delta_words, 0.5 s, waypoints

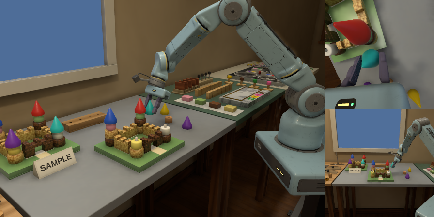R -58 341 996, -36 87 -35, -70 0 72, 41. Camera 439, 0 33 95, 100 -1 0

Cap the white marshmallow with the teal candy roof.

R right 61 up 24 near 80 ccw 1 close 5
